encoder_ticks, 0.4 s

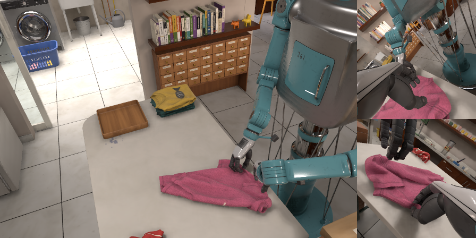R joints 16 -1 -51 79 -13 -56 52, 404 55 15, -2 15 -99, 99 14 0, 3, tips 17 43 119, 20 58 122, 4 64 123. L joints 42 35 -50 71 91 -80 -92, 420 200 92, -1 -5 -100, 34 94 -5, 37, tips 15 -21 124, 21 -73 126, 4 -73 126. Torso joints 432. Base. Camera 875 715 899, -24 -75 -61, -93 36 -7
2232,2036,1466,2942,1905,1409,2642,3,17,43,119,20,58,122,4,64,123,2521,2445,1480,2857,3085,1135,1001,37,15,-21,124,21,-73,126,4,-73,126,432,0,0,2048

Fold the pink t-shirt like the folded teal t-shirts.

2239,2031,1468,2925,1909,1418,2641,0,18,55,115,20,47,120,4,56,122,2522,2445,1480,2856,3085,1134,1001,37,15,-21,124,21,-73,126,4,-72,125,432,0,0,2048
